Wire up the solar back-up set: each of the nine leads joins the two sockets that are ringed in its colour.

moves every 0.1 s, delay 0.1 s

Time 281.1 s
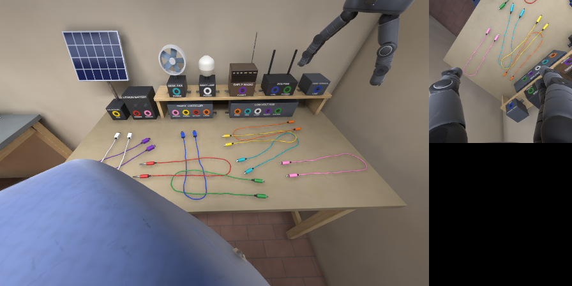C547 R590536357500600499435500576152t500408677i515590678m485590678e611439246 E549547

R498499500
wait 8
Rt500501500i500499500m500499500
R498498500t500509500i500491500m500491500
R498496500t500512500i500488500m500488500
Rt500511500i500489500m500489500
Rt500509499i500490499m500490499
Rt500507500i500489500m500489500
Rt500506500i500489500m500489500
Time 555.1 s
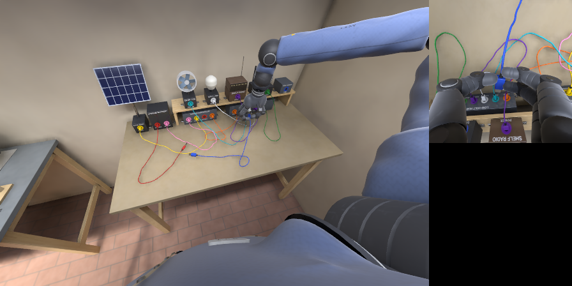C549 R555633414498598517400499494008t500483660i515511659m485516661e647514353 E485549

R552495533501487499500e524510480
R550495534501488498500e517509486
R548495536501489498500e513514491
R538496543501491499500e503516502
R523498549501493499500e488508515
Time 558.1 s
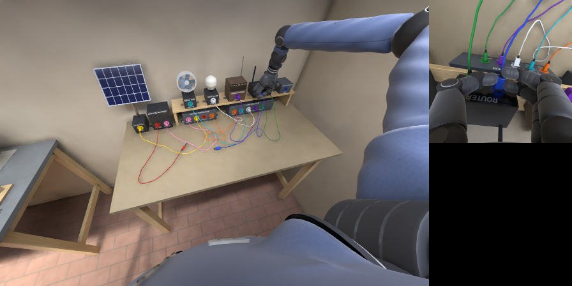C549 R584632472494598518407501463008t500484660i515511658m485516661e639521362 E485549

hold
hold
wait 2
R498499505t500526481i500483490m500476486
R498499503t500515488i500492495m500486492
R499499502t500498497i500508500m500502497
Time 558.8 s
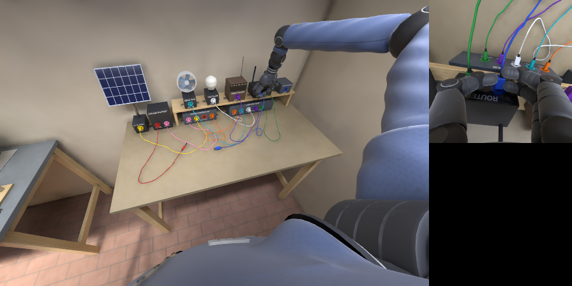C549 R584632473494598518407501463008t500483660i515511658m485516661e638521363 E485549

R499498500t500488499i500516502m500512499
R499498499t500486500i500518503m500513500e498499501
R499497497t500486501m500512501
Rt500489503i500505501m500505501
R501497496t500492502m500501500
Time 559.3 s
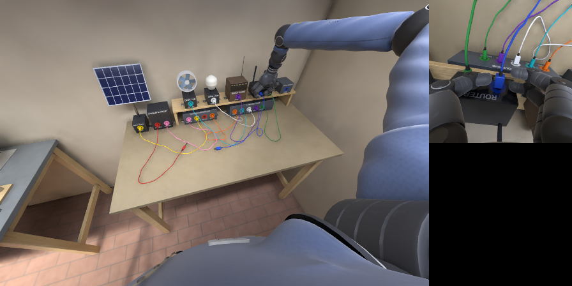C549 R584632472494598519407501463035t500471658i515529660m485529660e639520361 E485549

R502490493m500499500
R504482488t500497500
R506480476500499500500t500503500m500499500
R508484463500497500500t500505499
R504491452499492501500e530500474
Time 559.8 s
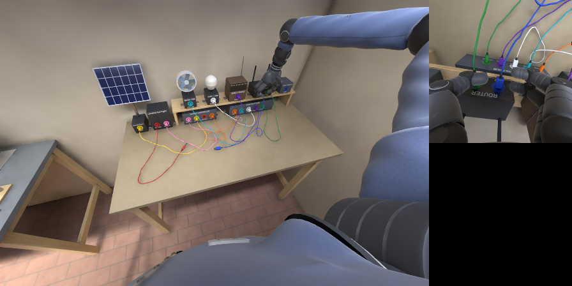C549 R586625464494598519408502462040t500467659i515528660m485529660e644518356 E485549

R497498447499487501500e529503474
R483505449499483500500e521507482
R469511453498480500500e510506492
R458514458498477501500e501503500
R454515462498475501500
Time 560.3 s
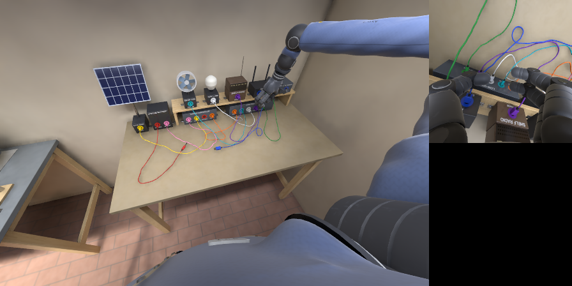C549 R580626441489598516420501440036t500470659i515528660m485528660e657519345 E485549

R452515463498473501500
R453515464498473501500e486502514
R453514464498472501500e483499516
R452514464498472501500e480500518
R451515464498473501500e477500520
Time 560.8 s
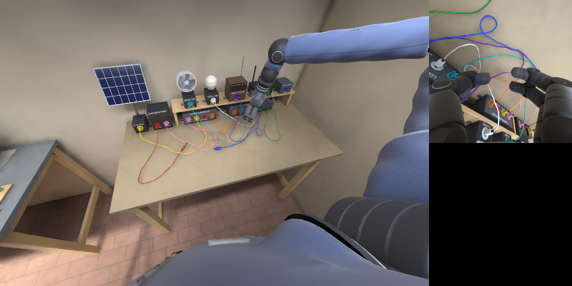C549 R553636418482598505463498407036t500470659i515528660m485528660e652519350 E485549

R452515465498474501500e473500522
R453516465499475500500e472501523
R454518465499477500500e469503524
R456521467498479500500e466506525
R461525471499482500500e468509523
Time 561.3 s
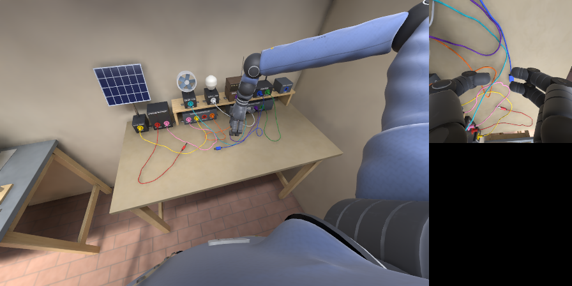C549 R528646400483598494508496400036t500470659i515528660m485528660e636518363 E485549

R468528476499486501500e471513520
R477527482499491501500
R485522487500495501500
R489517490
R494508495
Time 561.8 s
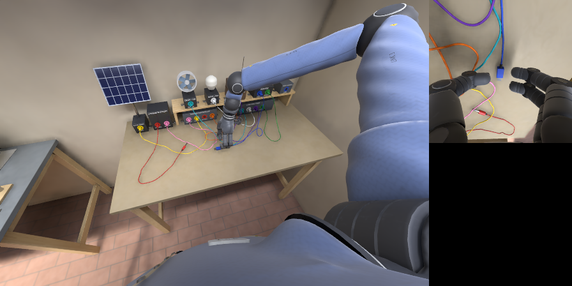C549 R515660389484598490528494404036t500470659i515528660m485528660e622523373 E485549

R498502498500500500500
hold
hold
R499504498t500503500i500495500m500496500
R498511498t500504500m500495500
R498515498t500504500i500495500m500495500
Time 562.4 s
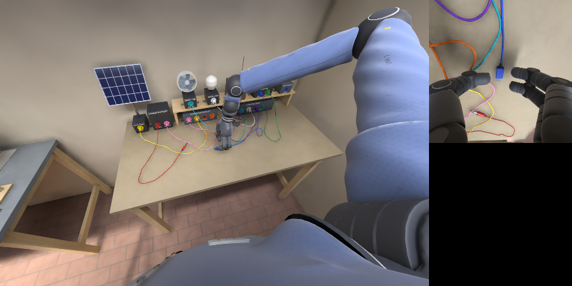C549 R514662389484598490528494404036t500470659i515528660m485528660e620526374 E485549

R498514498500499500500t500503500i500496500m500495500
R499513498t500503500m500497500e496507503
R499511499500500500500t500503500
R500507499t500501499i500498499m500498499
R500504499t500505497i500494497m500495498
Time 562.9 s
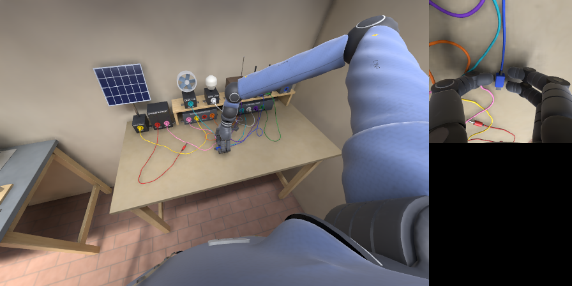C549 R513671388484598489529494404024t500476659i515522660m485522660e617530376 E485549

Rt500501499i500499500m500499500
R500501499t500505499i500496500m500496499
Rt500499502i500503503m500502502
Ri500504503m500502501
Rt500497502i500505503m500503501
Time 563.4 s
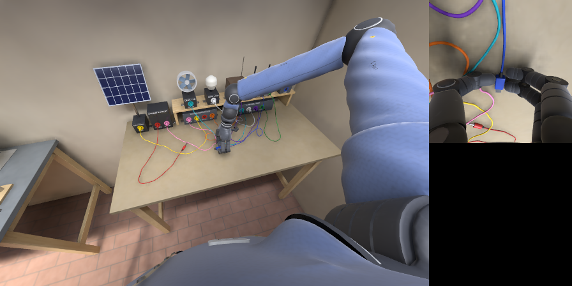C549 R513672388484598489529494404016t500480657i515518658m485518659e617530376 E485549

Rt500504501i500498502m500495500
Rm500495500
Rt500505501i500497502m500495500
Rt500499500i500496501m500500499
Ri500496501m500500499
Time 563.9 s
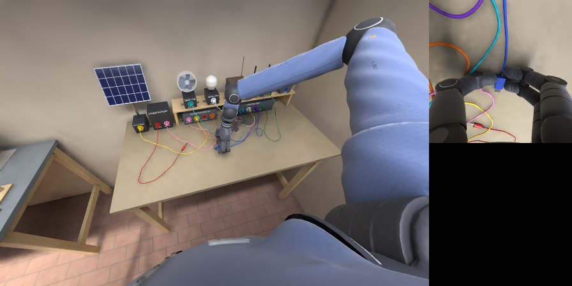C549 R513672388484598489529494404013t500482659i515517659m485517661e617530376 E485549

Ri500496501
Rt500508497i500496499m500492497
Rt500517490i500490494m500485492
Rt500525483i500483489m500478487
Rt500525483i500482490m500478488
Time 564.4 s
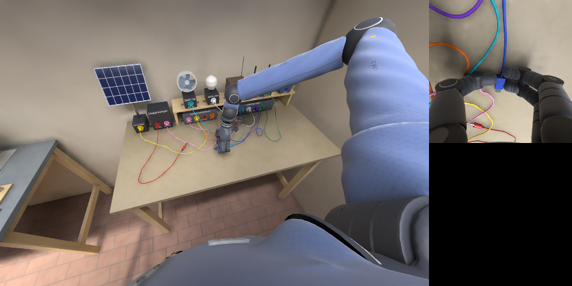C549 R513672388484598489529494404011t500482658i515513658m485517660e617530377 E485549

Rt500524484i500483491
hold
Rt500523485i500485492m500479489
Rt500522485
Rt500521486i500486493m500480490
Rt500520487i500487493m500481490
Rm500481491
Rt500520488i500487494m500482491
Rt500519488i500488494
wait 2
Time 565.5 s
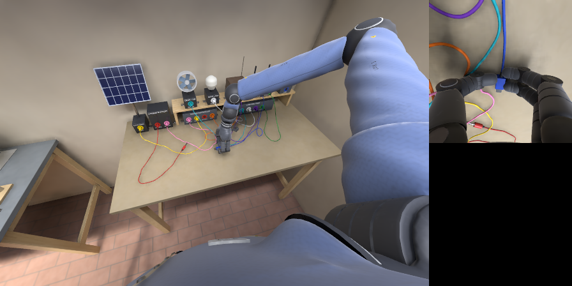C549 R513672388484598489529494404009t500483658i515512658m485516660e618530376 E485549

R502494499t500522486i500486492m500480490
R504486500t500524483i500483490m500477487
R507475502t500524484i500483491m500478488
R509466504500501500500t500521486i500486493m500480490
R513458506500505500500t500520487i500487493m500481490e518480486
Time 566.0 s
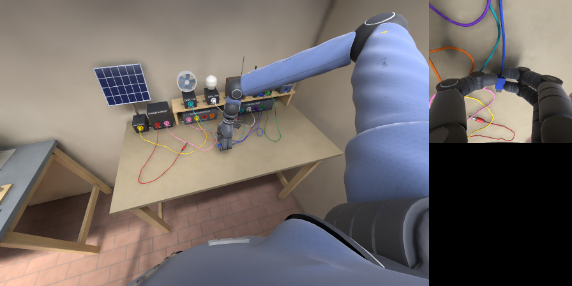C549 R516664389484598489528494404008t500483658i515512658m485517660e621527374 E485549

R518453508500508500500t500522485i500485492m500479489e524476481
R526453512501511500500t500525482i500483490m500477487
R536457517501513499500t500526481i500482489m500476486
R544467521500515499500
R550479524500516500500e542513472
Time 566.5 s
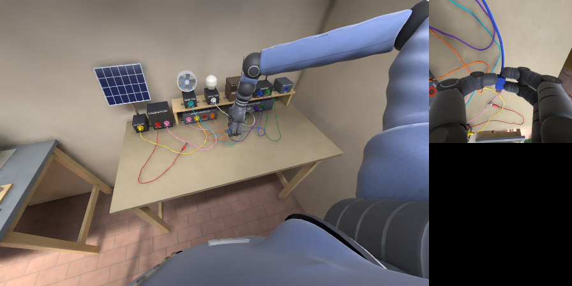C549 R530641397482598494510496401008t500484659i515512658m485516660e636516362 E485549

R554488526501518500500i500482490e541521472
R555494526502519499500e535516473
R555496526502520498500e529510475
R554495526501520498500e526510477
R555495526501521499500e523511478
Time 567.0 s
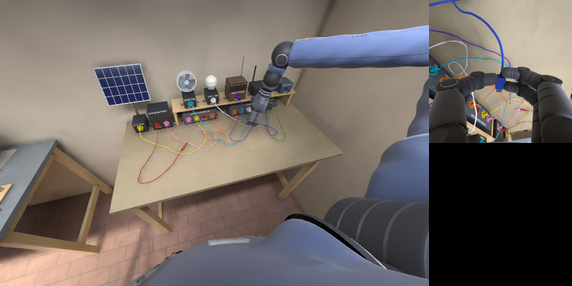C549 R560636412482598502474497403008t500484659i515512658m485516660e657523347 E485549

R554497526502521499500e520508479
R555496526502521498500
R554495527502521498500
R554495527502521498500
R554495526501520497500e508504491
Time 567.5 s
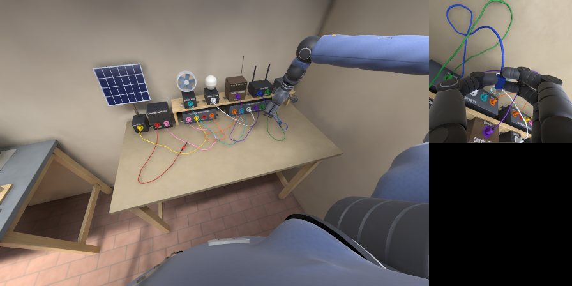C549 R590634427485598511439499421008t500484659i515512658m485516660e668527335 E485549

R554495526501520497500e505502494
R553495527502519498500e502502498
R554495527502518498500e501502499
R555495528501517498500e498501503
R553495530501516498500e494500508
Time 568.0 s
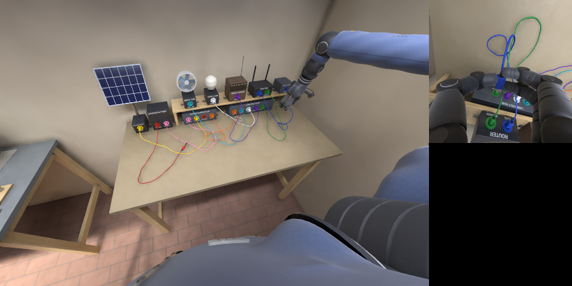C549 R621633443492598516415502447008t500484659i515512658m485516660e671529331 E485549

R548495534501515497500e487498517
R534497542501512497500e476496529
R517498548501509498500e466495539
R501499547501505498500e462497541
R491499542e461500540
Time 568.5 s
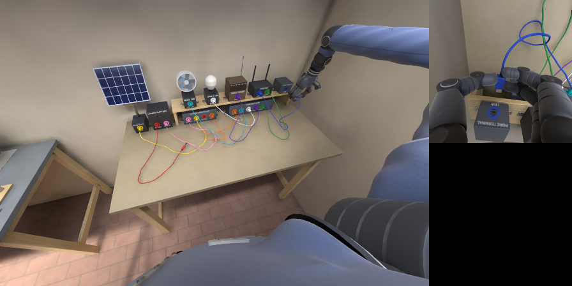C549 R640632464498599516405503468008t500484659i515511658m485516660e662527342 E485549

R488499533e467501531
R490498523
R494498511
Rt500523484i500484491m500478488
Rt500520486i500487493m500481490
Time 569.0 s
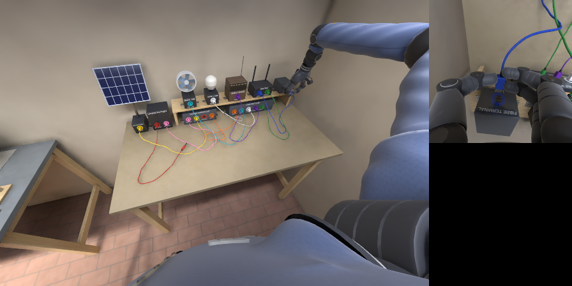C549 R637633477499599517405504468008t500484659i515511658m485516660e648526355 E485549

R499498499501500500500t500519488i500488494m500482491
hold
R498498499
hold
R499497499
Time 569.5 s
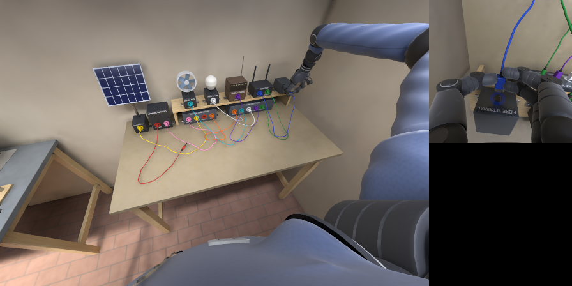C549 R637633478499598517405505468008t500483659i515512658m485516660e649526355 E485549

R498496502
R497496505500499501500
R496497507
R497498507
R497497506
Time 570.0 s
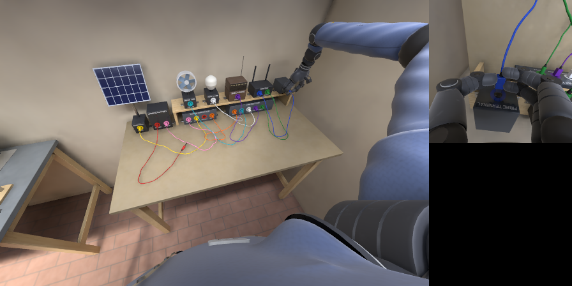C549 R636632481498598517405504468008t500483659i515512658m485516660e646526357 E485549

R497497504
R498497504
R498498504
R497498505t500521486i500486493m500480490
R497498507t500523484i500485491m500478488
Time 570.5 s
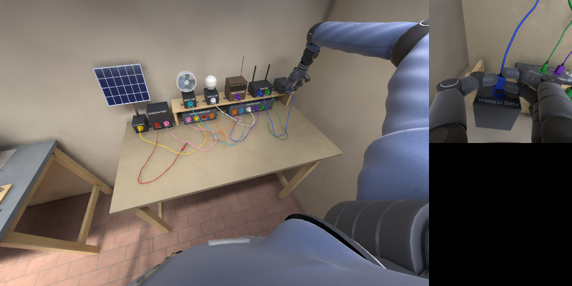C549 R635632484498598517406504467008t500483659i515512658m485516660e643527360 E485549

R496498508t500525482i500483490m500476487
R496499508t500526481i500482490m500475486
R496498509
R496498510i500482490
R495498510
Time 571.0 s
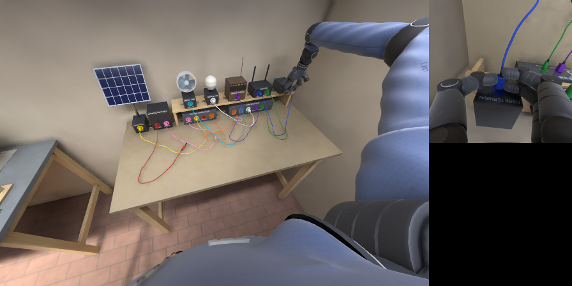C549 R635632486498598517406503467008t500484659i515511658m485517661e640527363 E485549

R496498507
hold
hold
R497498505i500482490m500476486
R497498503t500517488i500490495m500484491
R498498502t500501497i500504500m500498497
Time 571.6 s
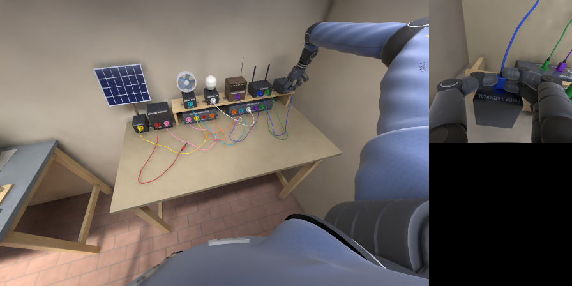C549 R634632487498598517405503468008t500484659i515512658m485517661e639528364 E485549

R498498501t500490501i500513502m500507499
R498497500t500489502i500514503m500509500
Rt500489501i500514503m500509500
R499496497t500495499i500506501m500509501
R499495496t500499499i500501500m500507501
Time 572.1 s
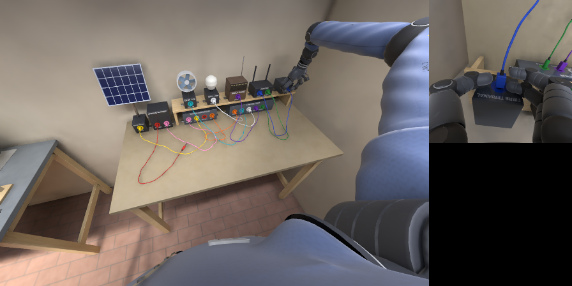C549 R635632486498598517406504467027t500474660i515525660m485523659e640527362 E485549

R500487493t500501499i500498500m500504501
R502480487m500500501
R506479474t500501500m500497500
R508484461e530494474
R503491451499502501500m500497500e536499467
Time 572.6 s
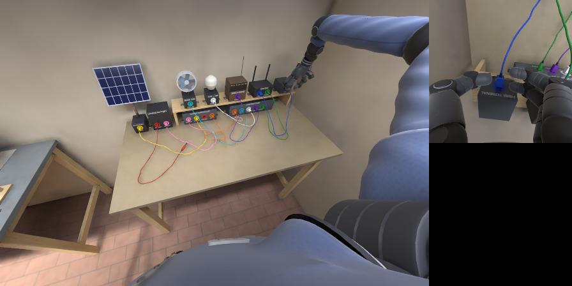C549 R637625478498598518405504468031t500473658i515525660m485527660e647524356 E485549

R491497447499503501500e535505467
R472502454499503501500e524505476
R454505462499504501500
R444506470498504501500
R442507473498504501500
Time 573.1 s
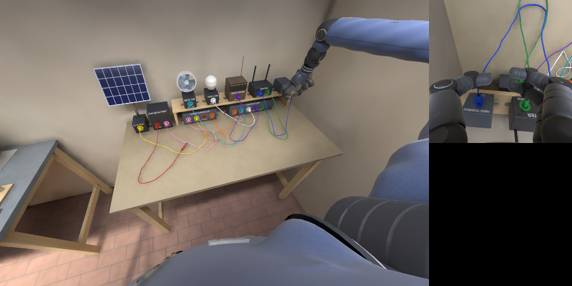C549 R623625455498598518404503474029t500473659i515525660m485525660e663524340 E485549

R442507475499505501500e493500508
R442507475499505502500e491499510
R442505476499505502500e488499513
R442506476499505501500e486500515
R441507476500505501500e484500517
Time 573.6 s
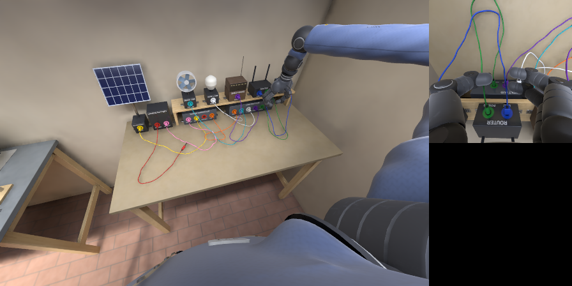C549 R592629442499598518401502483029t500473659i515525660m485525660e660524343 E485549

R442507476500506502500e482500518
R443506476499506502500e480499519
R443506475499506502500e477500521
R443506476500506502500e474499522
R443506476500506502500e471499523
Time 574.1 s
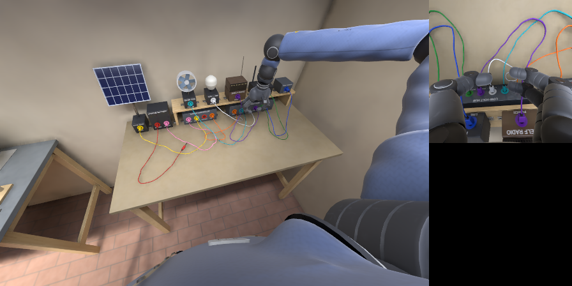C549 R561634429499598518400500495029t500473659i515525660m485525660e649522353 E485549

R442506476500506501500e469499524
R442506475500506501500e466501525
R442506475500506502500e464501524
R444506476500505502500e462501523
R443506476500505501500e457502524
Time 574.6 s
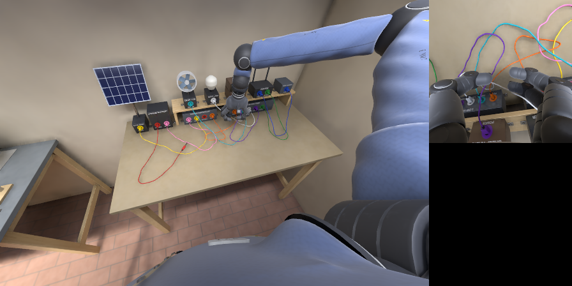C549 R534638418499598518400498505029t500473659i515525660m485525660e631521367 E485549

R442506475500506501500e453503524
R442507475500506502500e452505522
R442506476500505502500e450505520
R444507475500504501500e449505518
R443506475500505501500e446505516
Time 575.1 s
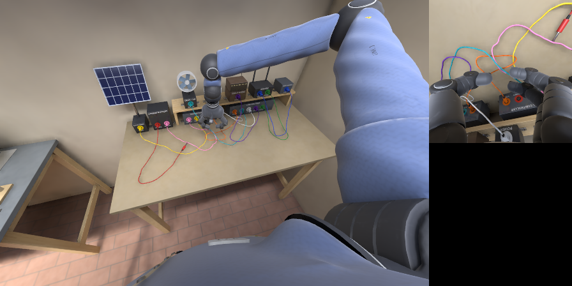C549 R503642405500598519401496516029t500473659i515525660m485525660e603521380 E485549

R443506476500505501500e446507514
R443509476500504501500e444506512
R448515478500503501500e442496507
R453519479500503501500e445498504
R462523483501502501500e458512504
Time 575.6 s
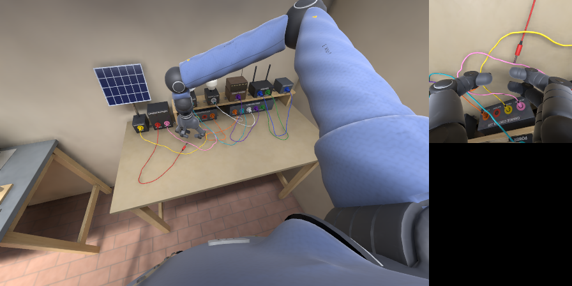C549 R470649392500598519403496525029t500473659i515525660m485525660e571521387 E485549

R471526486501502501500e468521504
R480523491e478520503
R486519494e485516502
R492510496
hold
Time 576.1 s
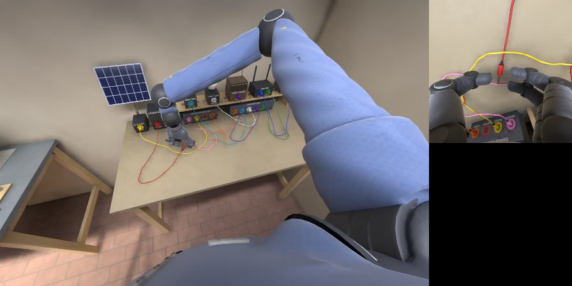C549 R458660387500598519404495527029t500473659i515525660m485525660e553527388 E485549

hold
hold
R500505499500502500500t500503500i500497500m500496500
R499512500500505500500t500504500i500495500m500495500
R499515500500505501500t500504500i500495500m500495500
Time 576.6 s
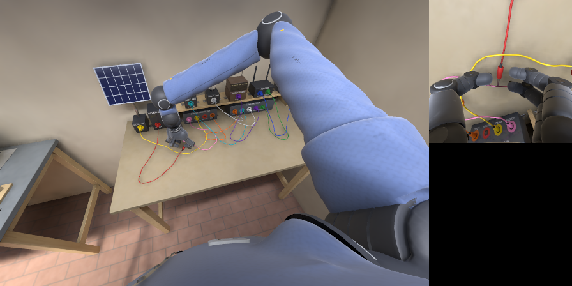C549 R458663387500598519405495530027t500474659i515524660m485523660e552529389 E485549

R499515499t500504500
R500514498500501500500t500501499i500498499m500498499
R499511499t500506496i500494497m500494497
R499507499t500500499i500498499m500498499
R499505498t500505498i500495498m500495498
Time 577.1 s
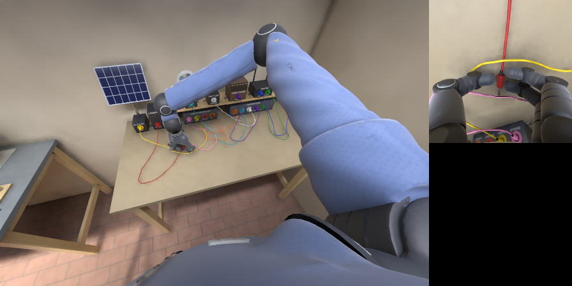C549 R458670387501598519406494533017t500479658i515519659m485519659e550535389 E485549

Rt500498502i500503502m500503502
Rt500499502i500504503
Rt500497503i500505504
Ri500506504
Rt500502502i500500503m500496500
Rt500504501i500498502m500495500
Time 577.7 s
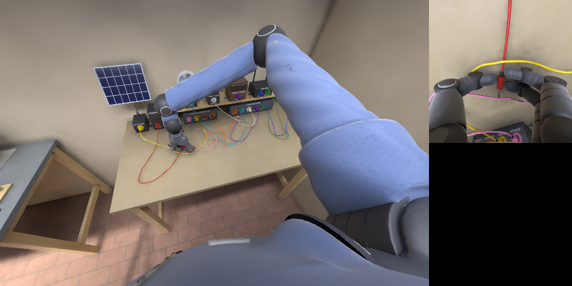C549 R457671387500598519406494533014t500481658i515516658m485519660e550536390 E485549

R500501499i500497502m500495500
Rt500504500i500497501m500496500
Rt500502499i500499501m500497499
hold
Ri500499500m500497498
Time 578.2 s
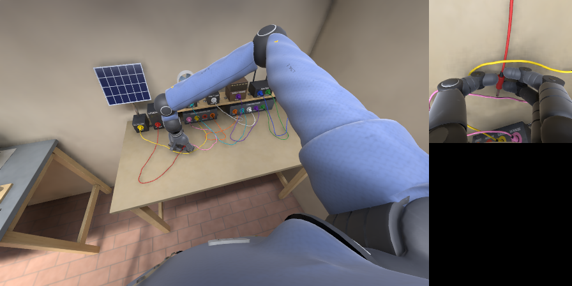C549 R457671387500598519406494533007t500485658i515514659m485514661e551536390 E485549

Rt500502499
hold
hold
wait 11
R499495496
R499488494e498491499
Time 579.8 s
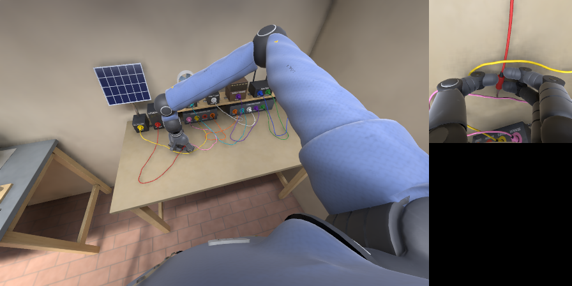C549 R457671387500598519406494533007t500485658i515514658m485514660e551536390 E485549

R500478498
R504470504500498500500t500503499i500498500m500497499
R513466513500493499500
R524468520499488498500t500504498i500497499m500496498e533476497
R532475524499483498500e543479496
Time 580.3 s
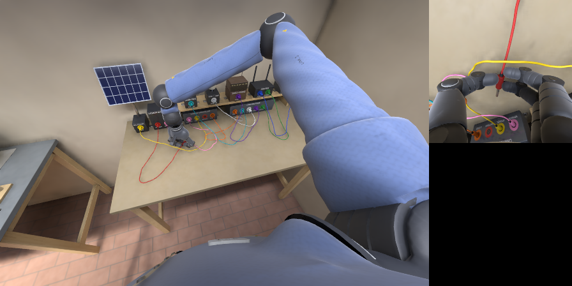C549 R459662388500598519405494531007t500485658i515514659m485514660e556528389 E485549

R539483524499480498500t500505497i500496498m500495498e551488496
R543490523498478498500e553491494
R544491522499477498500t500506497i500496498m500494498
R543492522499477498500i500495498m500494497
R542492524499479497500t500507496m500493497e544494490
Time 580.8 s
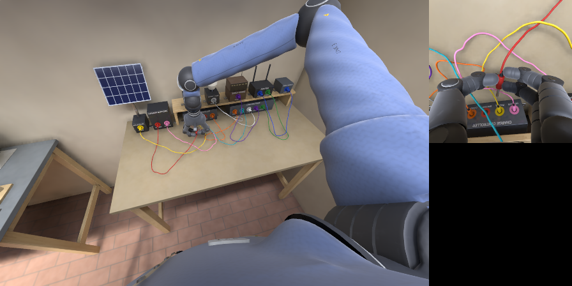C549 R479652401496599516400497496006t500485658i515514659m485513660e581519385 E485549

R534495531500483498500t500508496i500495498e531496492
R523499538500487498500i500494497m500492496e517501496
R506505543500493499500t500509495e498507502
R494511543e484513507
R489516537501500499500e481514508
